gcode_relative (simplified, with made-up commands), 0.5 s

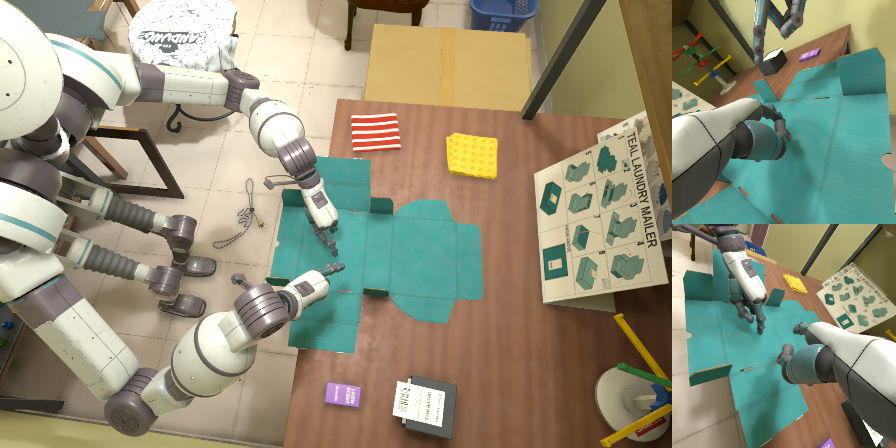R 718 -216 901, -5 -5 -100, 70 71 -7, 0, tips 44 96 117, 36 172 125, 8 50 80. L 718 23 794, 4 -6 -100, -69 72 -7, 0, tips 44 -96 117, 40 -136 150, 8 -50 80. Base. Camera 849 -447 1881, -8 41 -91, 99 12 -3

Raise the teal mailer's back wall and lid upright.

T1 G91 G1 X19.1 Y-20.1 Z15.4 A3.0 B-2.6 C0.0 S0.0
T2 G91 G1 X-6.4 Y-8.4 Z-36.1 A0.4 B0.0 C0.9 S0.0
